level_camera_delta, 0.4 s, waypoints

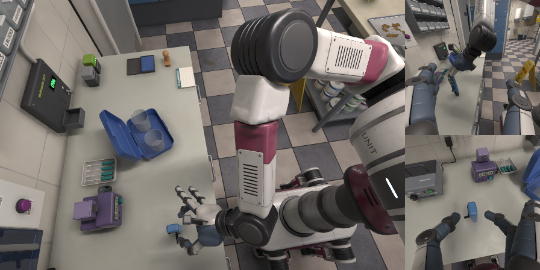R -69 617 26, -72 70 -2, -2 1 100, 46, tips 0 -33 145, 23 98 133, 0 31 146, -23 102 129. L 118 499 -127, -38 17 91, 92 20 35, 126, tips 0 76 145, 23 -74 147, 0 -74 147, -23 -74 147. Camera 818, -2 90 44, 100 2 0

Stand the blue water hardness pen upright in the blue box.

R488522500501501500496t500502500i500505496m500497500r500500501 L500500500
